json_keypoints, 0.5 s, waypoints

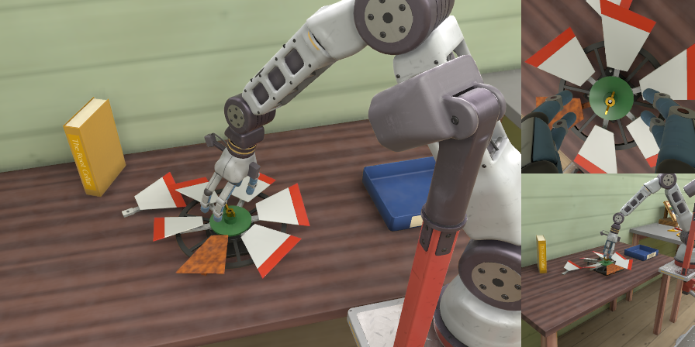R 701 399 133, 12 22 -97, 69 -72 -8, 101, tips 19 -59 147, 18 58 147, -18 58 147, -18 -58 147. Base. Camera -147 470 884, 77 -13 -63, -20 -98 -4
{"arm": {"points": [686.4, 372.0, 248.8, 659.4, 442.6, 137.7, 742.7, 355.1, 127.9], "thumb": [18.5, -59.0, 146.9], "index": [18.4, 58.1, 146.8], "middle": [-18.4, 58.5, 147.0], "ring": [-18.4, -58.5, 147.0]}, "base": [0.0, 0.0, 0.000]}

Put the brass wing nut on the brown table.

{"arm": {"points": [691.4, 378.0, 247.5, 657.2, 398.2, 126.0, 745.0, 398.2, 133.2], "thumb": [18.5, -45.7, 146.8], "index": [18.4, 36.3, 136.4], "middle": [-18.4, 37.5, 138.3], "ring": [-18.4, -37.5, 138.3]}, "base": [0.0, -0.1, 0.000]}
